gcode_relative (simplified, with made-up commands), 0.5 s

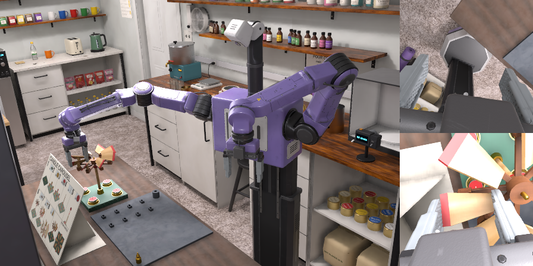R 483 -656 216, 1 0 -100, -96 27 -1, 63. L 424 183 357, 0 0 -100, 25 -97 0, 94. Base. Camera 1396 832 987, -71 -60 -38, -62 78 -7

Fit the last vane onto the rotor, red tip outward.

T1 G91 G1 X0.0 Y0.0 Z0.0 A0.0 B0.0 C0.0 S51.8
